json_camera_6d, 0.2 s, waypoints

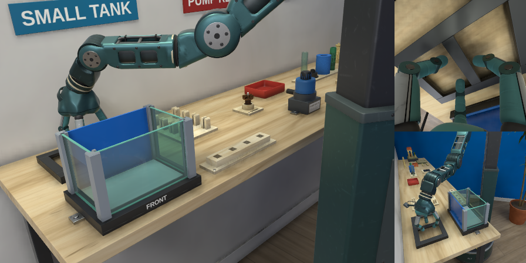R -271 38 885, 6 92 39, 95 7 -32, 49, tips 0 -33 153, 29 17 152, -29 16 152. Base. Camera 1238, -6 -92 -38
{"arm": {"position": [-0.271, 0.038, 0.885], "rotation": [0.320, -0.383, 0.867, 0.946, 0.072, -0.317], "gripper": 0.049, "thumb": [0.000, -0.033, 0.153], "index": [0.029, 0.017, 0.152], "middle": [-0.029, 0.016, 0.152]}, "base": [0.000, 0.000, 0.000]}

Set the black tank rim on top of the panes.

{"arm": {"position": [-0.269, 0.051, 0.889], "rotation": [0.320, -0.384, 0.866, 0.946, 0.073, -0.316], "gripper": 0.039, "thumb": [0.000, -0.030, 0.151], "index": [0.025, 0.015, 0.152], "middle": [-0.025, 0.014, 0.152]}, "base": [0.000, 0.000, 0.000]}
